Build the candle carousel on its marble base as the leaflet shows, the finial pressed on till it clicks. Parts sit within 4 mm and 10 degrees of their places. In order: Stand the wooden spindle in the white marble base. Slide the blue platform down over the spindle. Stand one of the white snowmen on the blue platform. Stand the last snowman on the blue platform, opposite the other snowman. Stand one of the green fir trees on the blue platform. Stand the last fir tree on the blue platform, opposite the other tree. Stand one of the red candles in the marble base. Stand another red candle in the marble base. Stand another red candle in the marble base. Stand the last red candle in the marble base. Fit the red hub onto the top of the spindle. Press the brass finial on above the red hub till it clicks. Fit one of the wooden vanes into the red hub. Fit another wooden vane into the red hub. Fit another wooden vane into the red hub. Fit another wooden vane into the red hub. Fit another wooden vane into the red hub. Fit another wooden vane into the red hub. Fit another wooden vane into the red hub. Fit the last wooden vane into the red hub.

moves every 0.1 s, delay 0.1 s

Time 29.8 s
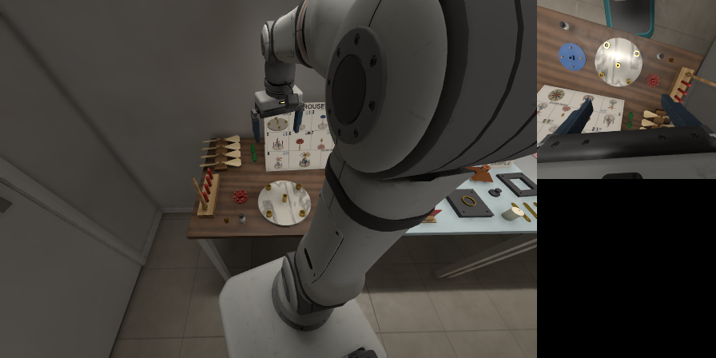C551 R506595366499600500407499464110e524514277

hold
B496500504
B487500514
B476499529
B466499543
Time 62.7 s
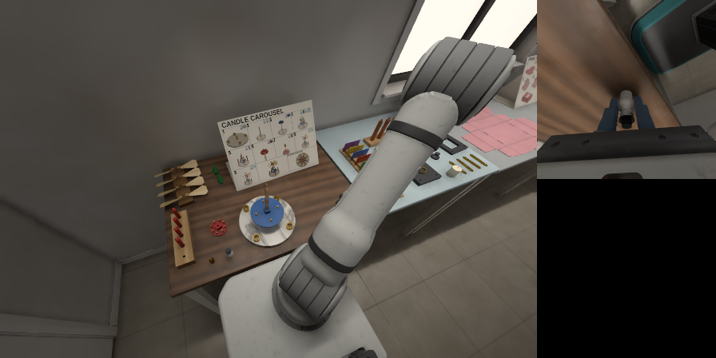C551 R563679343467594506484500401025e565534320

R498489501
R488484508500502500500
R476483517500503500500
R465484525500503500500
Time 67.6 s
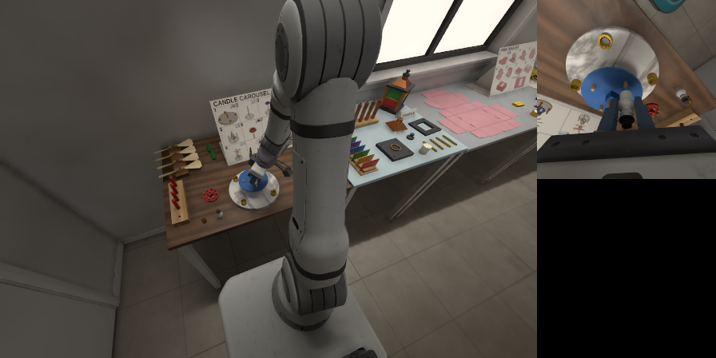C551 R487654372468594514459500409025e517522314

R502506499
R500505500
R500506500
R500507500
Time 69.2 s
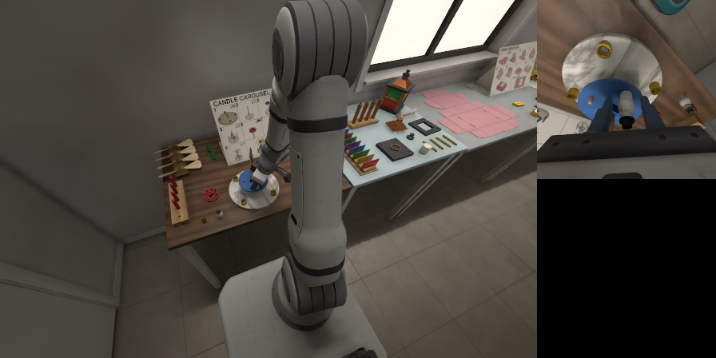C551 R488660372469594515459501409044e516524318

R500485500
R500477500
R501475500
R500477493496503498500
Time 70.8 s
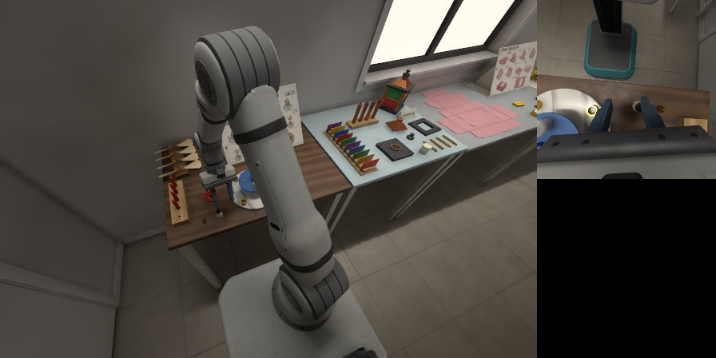C551 R460658346514590458413491452044e488533323

R486514498493506491500
R493508498496504494500
R498504499
hold
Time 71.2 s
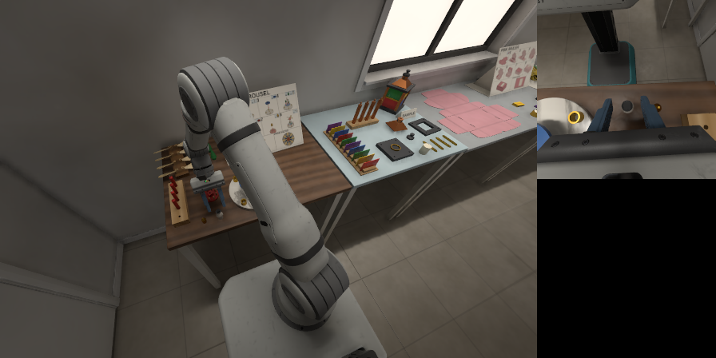C551 R453664345522582447408500461044e478544330

R500500500
hold
R500505500
R501517499500500501500
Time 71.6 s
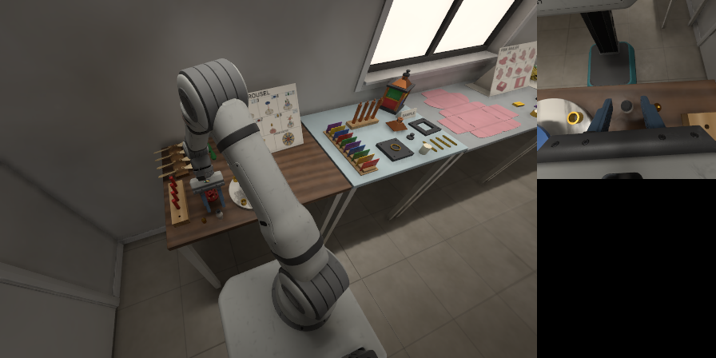C551 R452665345522582447408500462044e478545331

R501526499
R501527499500500501500
R500522500
R500516500
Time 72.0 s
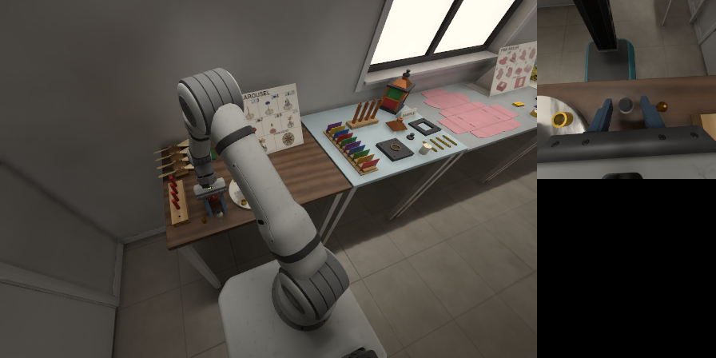C551 R453675345521582447408499461044e475550334

R500511500
hold
hold
hold
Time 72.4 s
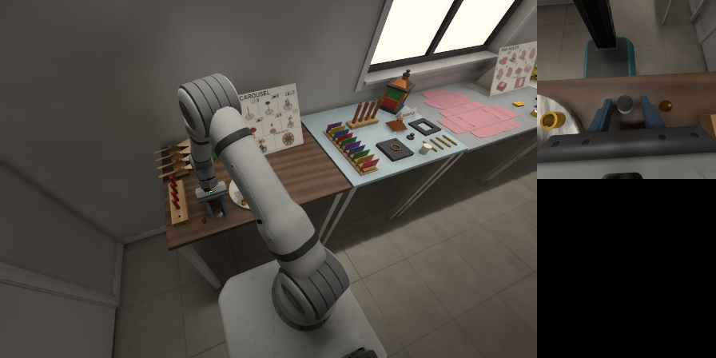C551 R453679345521582447408499462044e474553336

hold
R500500500500500500478
hold
hold
hold
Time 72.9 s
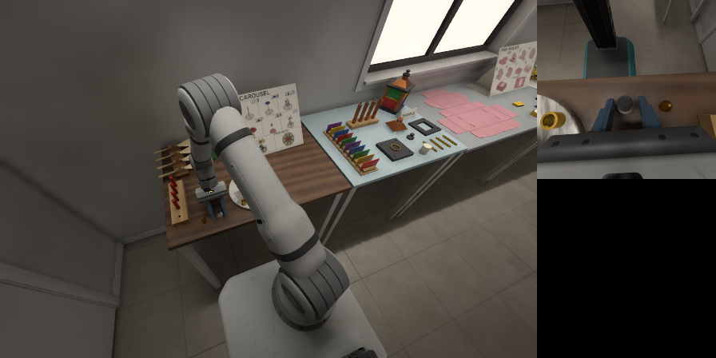C551 R453679345521582447408499462033e474553336

R500499500500500500493
hold
R500497500
R500492500
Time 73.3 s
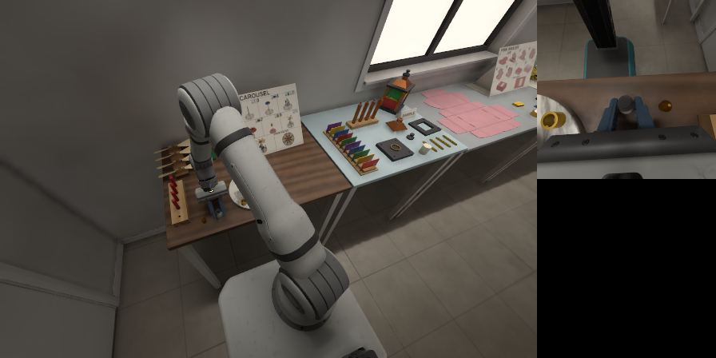C551 R453679345521582447408499462025e474553336

R503484504
R507475513
R512469524
R517465535
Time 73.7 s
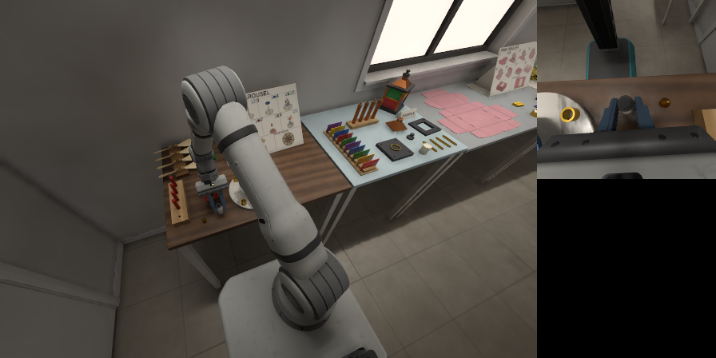C551 R455670349521582447408499462025e477549335

R520466543
R522471547500501499500
R525477548
R529484548500501499500
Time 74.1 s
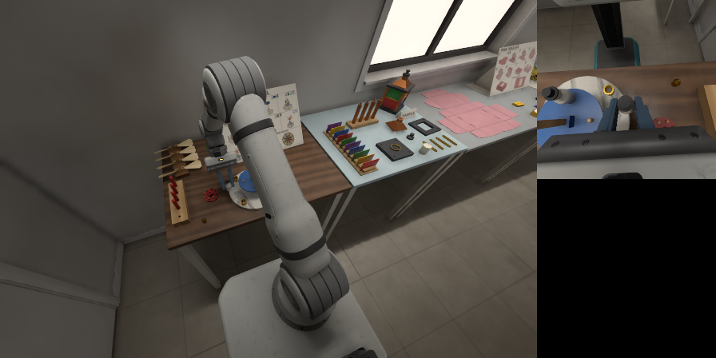C551 R463657368520582447407499463025e486546338

R532490544
R533494537
R530497527500501499500
R523499518
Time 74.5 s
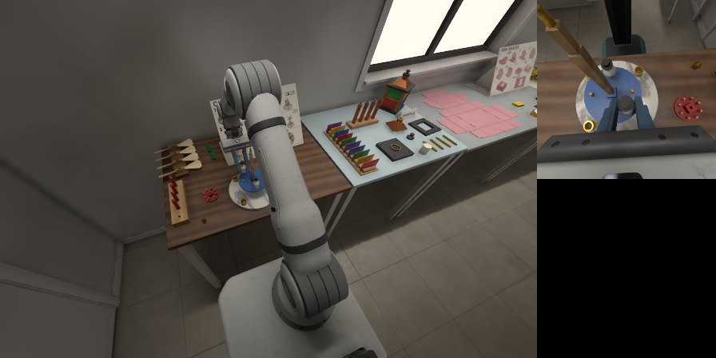C551 R477653386520582447407499464025e494550346

R515501511
hold
R502500501
hold
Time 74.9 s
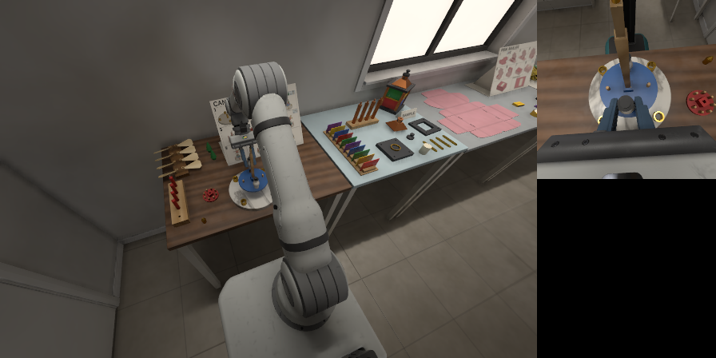C551 R482653390520582446407500464025e497552349

hold
R498506499
R496511498500500501500
R497510499
R499506500
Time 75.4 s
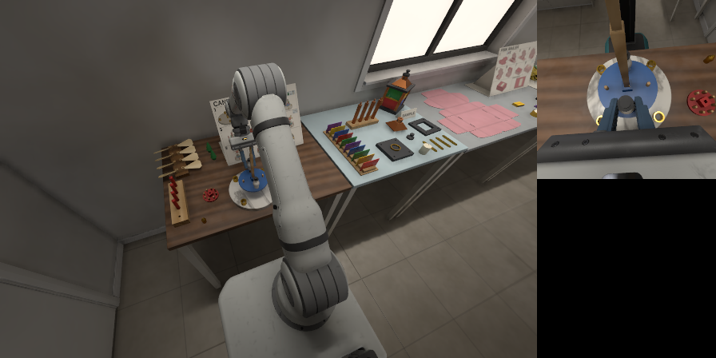C551 R481655389520582446407499464025e497553350

R499505500
R499506499
R500507500
R501507500
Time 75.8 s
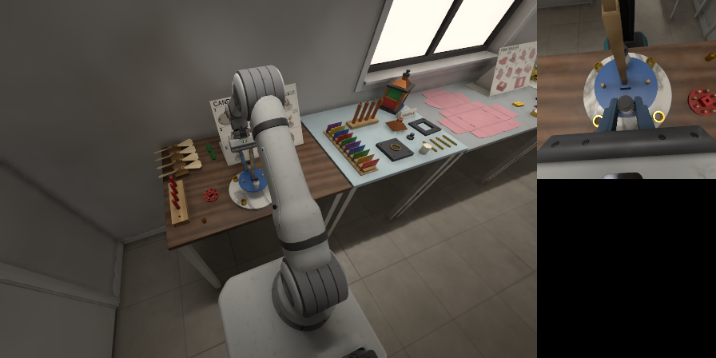C551 R481658389520582446407499464025e496554351

R500505500
hold
hold
hold
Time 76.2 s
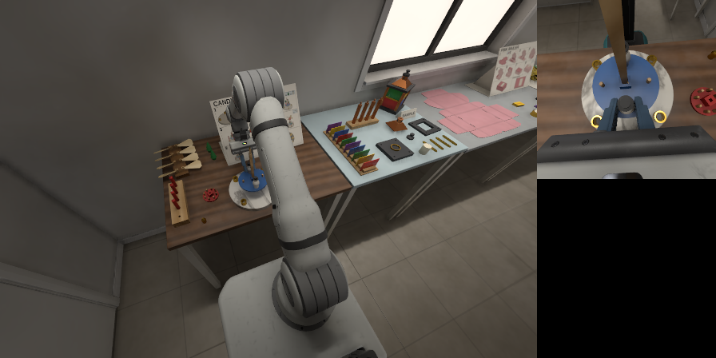C551 R481660389520582446407499464025e496556352

R500500500500500500521
hold
hold
hold
hold
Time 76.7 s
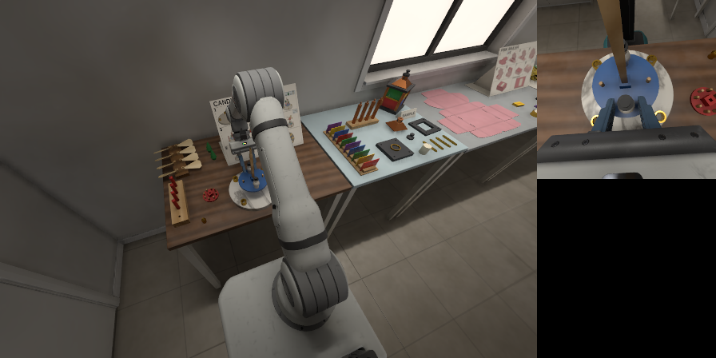C551 R481660389520582446407499464040e496556352

hold
R501494499
R501484499
R500477500
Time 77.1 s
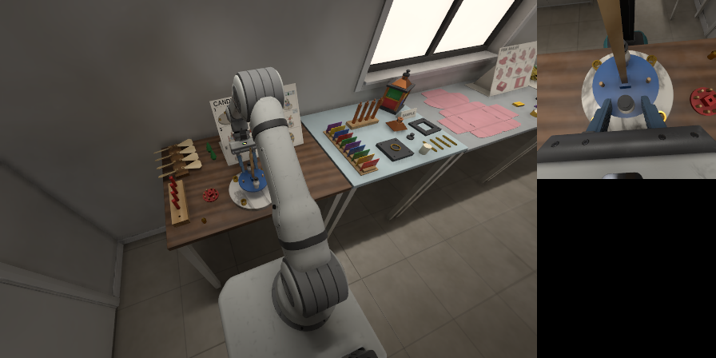C551 R481660389520582446407499464046e496555351

R500475500
R491478505505503499500
R475484513513507497500
R459490520519511495500
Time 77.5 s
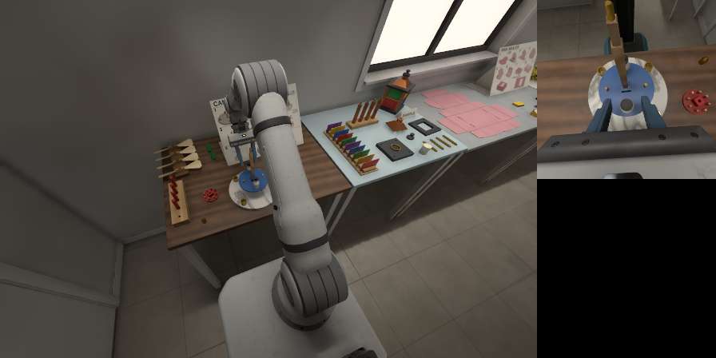C551 R479650390519584449406500466046e497550347

R448497526523513495500
R443504531524514497500
R442509534524514498500
R445514537524514499500
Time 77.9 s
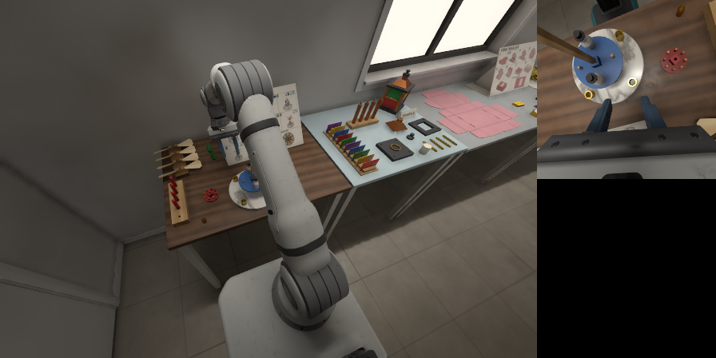C551 R459648401518595474402514486046e488550343

R448518541525515501500
R453520545525515502500
R459522550524515504500
R467521552523514505500
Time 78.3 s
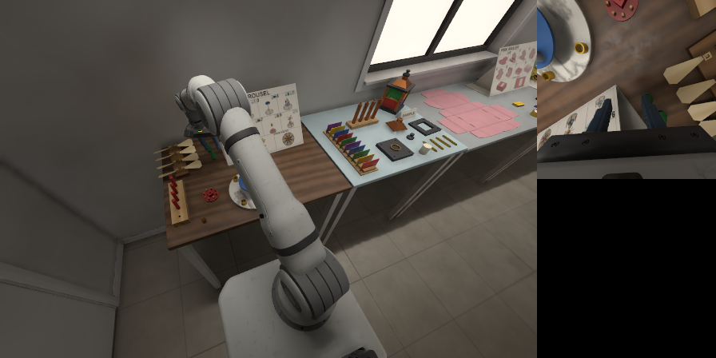C551 R436655418515599504402515514046e476560345

R475518551522513505500
R483514542516509504500
R490511531508504502500
R496507520
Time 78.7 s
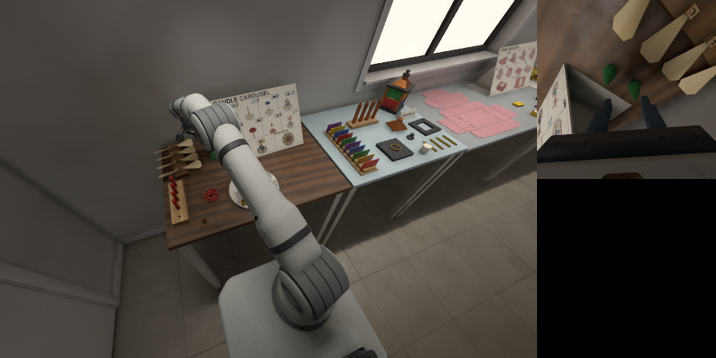C551 R424662438512595530406502534046e470576350

R499503510
hold
hold
R501500500
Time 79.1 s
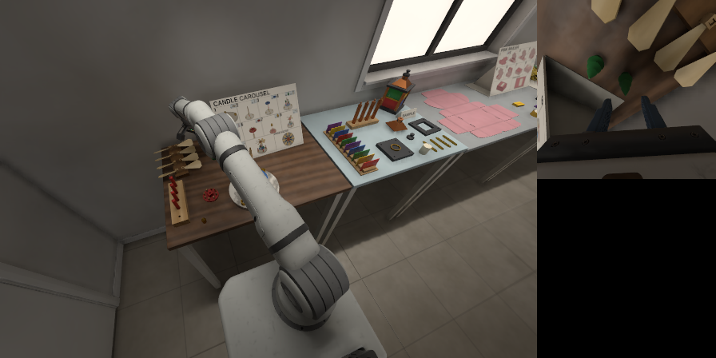C551 R423664443512594532406501535046e468583353

R501508500
R501521499500501501500
R500530499
R500531500500500501500
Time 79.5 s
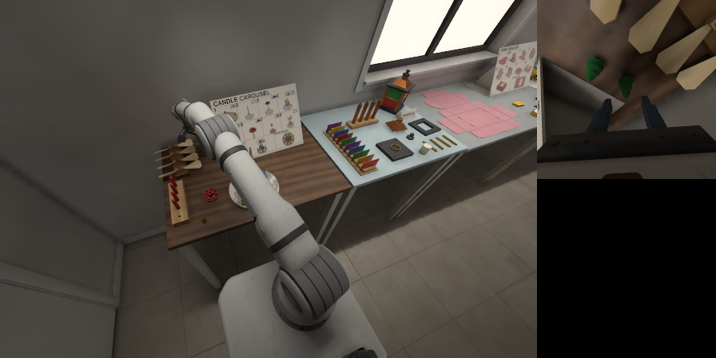C551 R423668443512594532406500535046e468585353

R500526500
R501520499
R500511500
R500504500
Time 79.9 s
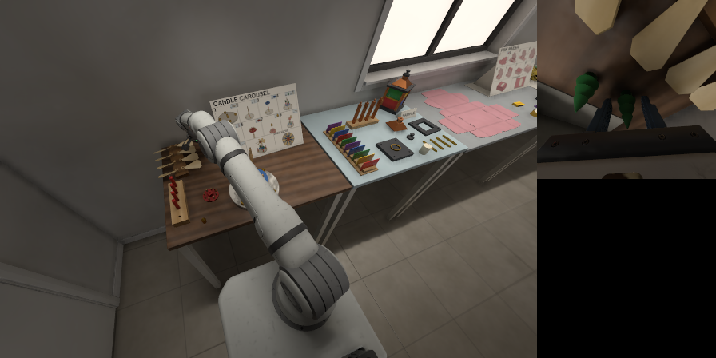C551 R423680443511594532406499535046e468591354

hold
hold
hold
R500500500500500500479
hold
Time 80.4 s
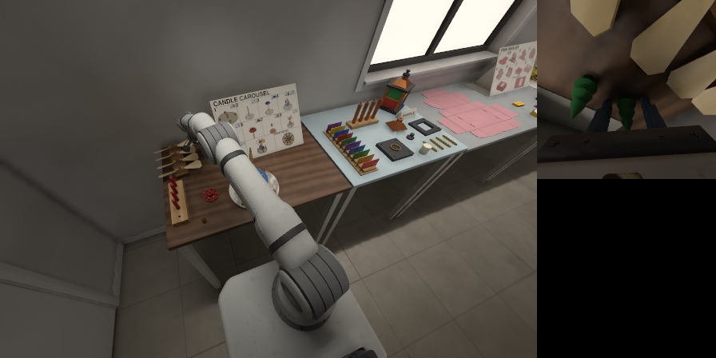C551 R423681443511594532406499535046e468591355

hold
hold
R500499499500500500494
hold
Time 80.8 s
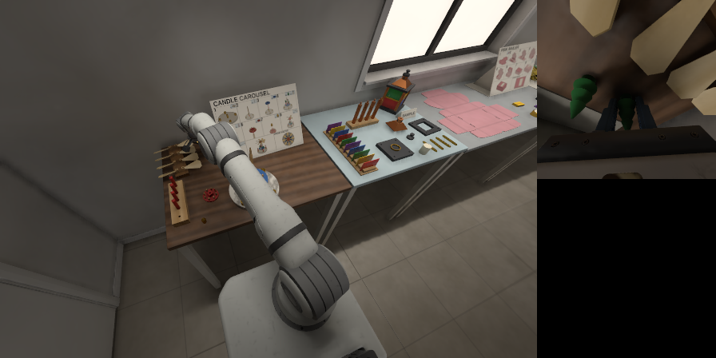C551 R423681443511594532406499535028e468592355

hold
R500494500
R500487500
R500477496500501500500
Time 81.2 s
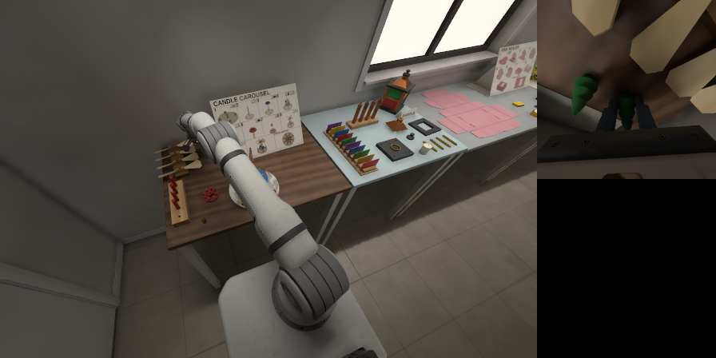C551 R423679443511594532406499535028e468591354

R500469491500503500500
R501462479500505500500
R505462465500506500500
R512469455500506500500
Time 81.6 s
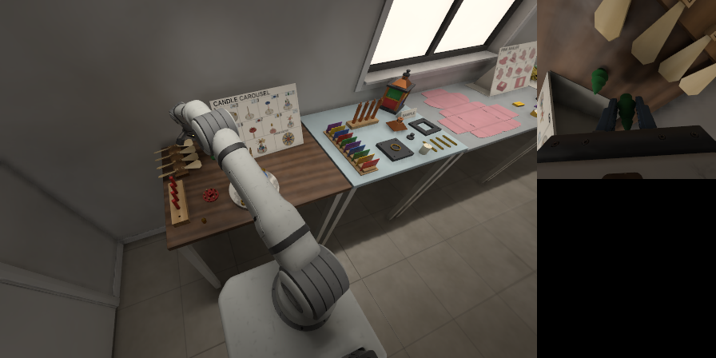C551 R423666437513594531408499540028e468579351

R518479449500506500500
R525487449499506499500
R531492451499506499500
R536496453499506500500
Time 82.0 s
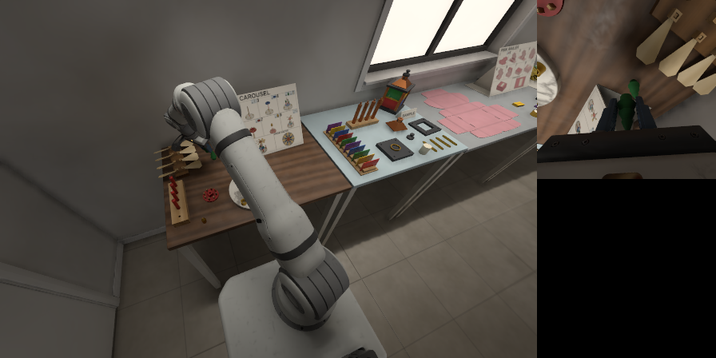C551 R432657416515594530412499548028e473555338

R539497455500506500500
R542498458500506499500
R544499460499505499500
R545498462499505500500
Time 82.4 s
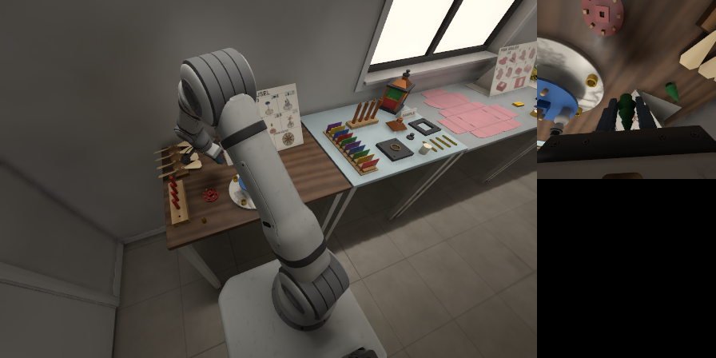C551 R450656397518594529417499555028e482540328

R545497464500506500500
R541497468500506499500
R535498473500505499500
R526500480
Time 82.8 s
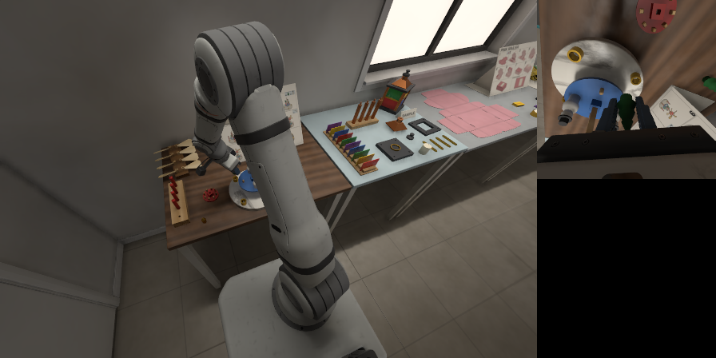C551 R468655383520594528421499562028e492530319

R518500486
R509500493
hold
hold
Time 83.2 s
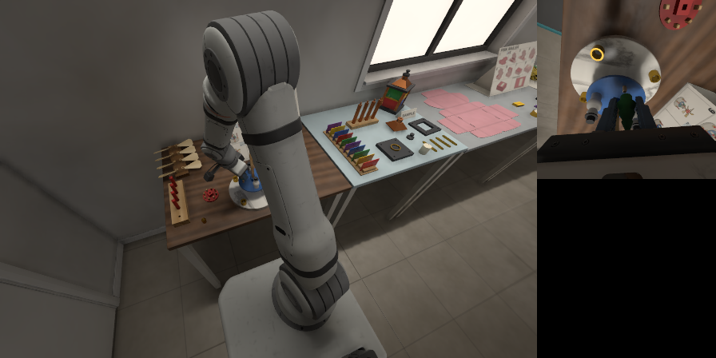C551 R475655377521594528422499563028e496526315

hold
R500500500
R501503500
R501508499499500500500
R501510499
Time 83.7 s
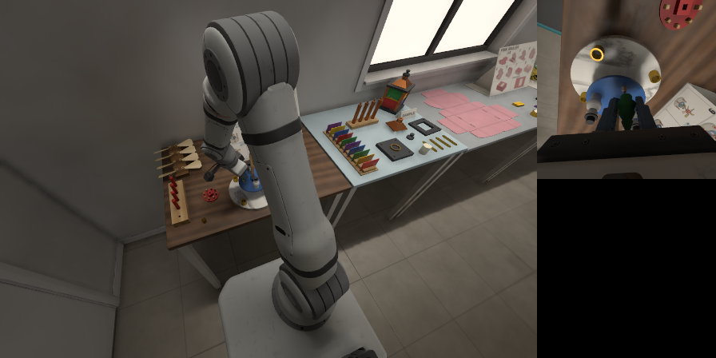C551 R475655377521594527422499563028e496527315

R501507499
R500505500
R500505500
R500506500
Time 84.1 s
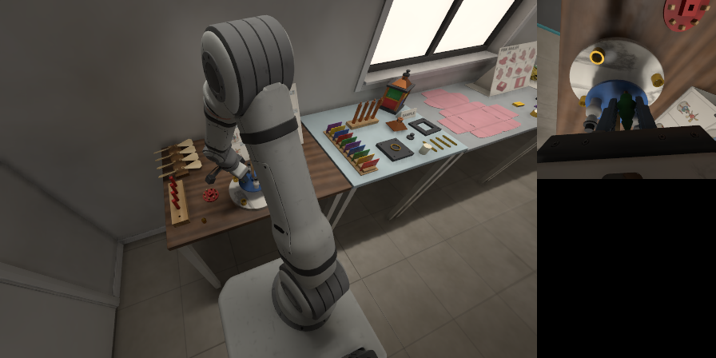C551 R475659377521594527422500563028e495528317

R500508500
R500507500
hold
hold
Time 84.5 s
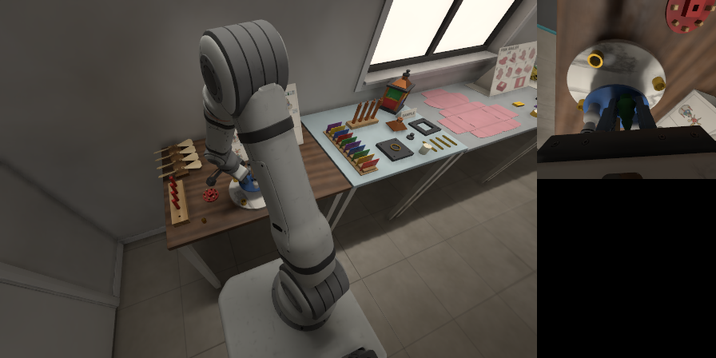C551 R475662377521594527422500563028e493529319

R500500499
hold
hold
hold
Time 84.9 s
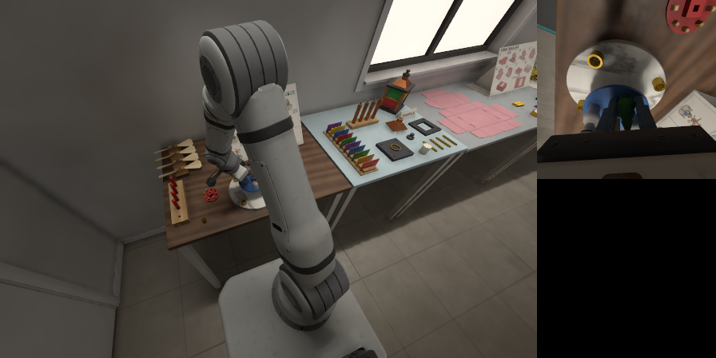C551 R475662377521594527422500563028e493529319

R500500500500500500518
hold
hold
hold
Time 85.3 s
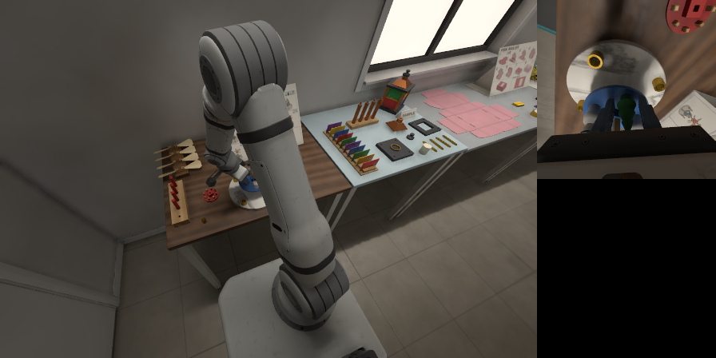C551 R475662377521594527422500563042e493529319

hold
hold
R500491500
R500475500
R496461504501496500500
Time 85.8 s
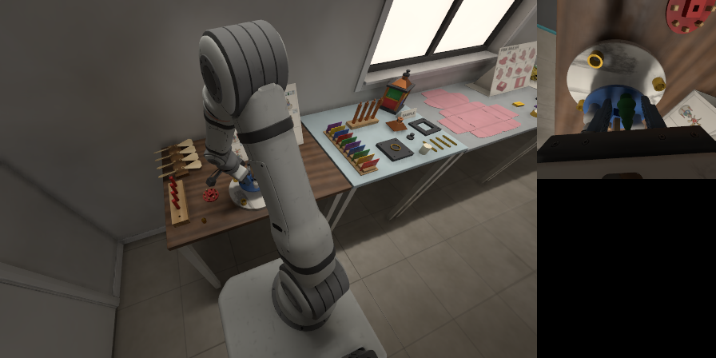C551 R475661377521594527422500563046e494529318

R486456511503488499500
R473466522505483498500
R463485533506481498500
R459504541506480497500
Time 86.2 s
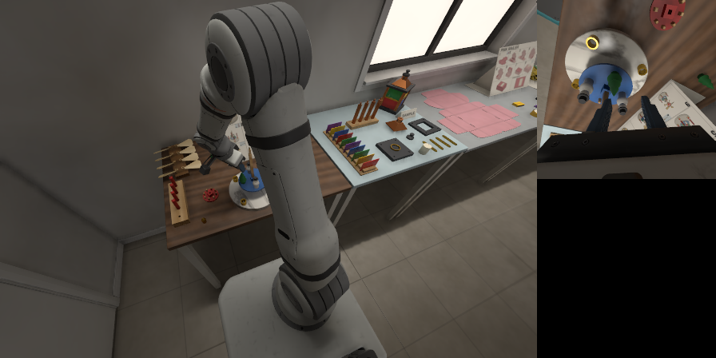C551 R469644382518592534413498550046e498524311

R460516545507480496500
R464522545506483497500
R467525545505488498500
R469525546504493499500
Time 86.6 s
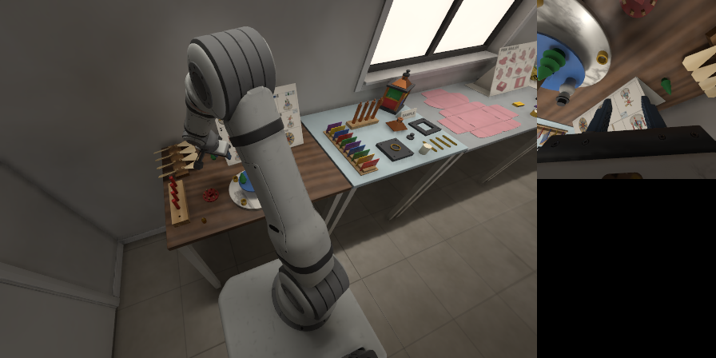C551 R452649400511588546403500524046e488533321

R469524546502497499500
R471521544
R474518539
R479514531
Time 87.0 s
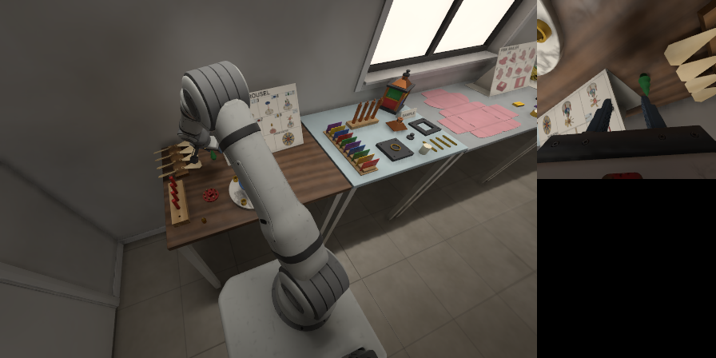C551 R438659419510587549402501518046e477549335

R485511522
R491507514
hold
hold
